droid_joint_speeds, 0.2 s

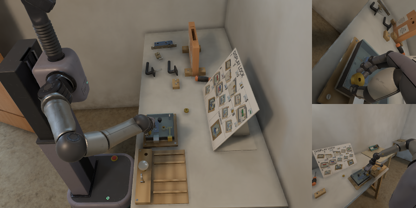R joints 102 67 54 119 109 35 136, 394 -117 864, 0 0 -100, 20 98 0, 22, tips 13 22 104, 20 56 105, 5 57 105, -9 36 47. Torso joints 781. Base. Camera 525 -853 1778, -8 71 -70, 100 2 -9

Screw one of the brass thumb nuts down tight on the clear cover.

[-0.07, -0.02, 0.08, -0.08, 0.21, 0.10, -0.34, 0.65, 0.000, -0.010, 0.001, 0.001, 0.012, 0.000, 0.000, 0.008, 0.001, 0.000, 0.000, 0.000, 0.000, 0.000, 0.000, 0.00]
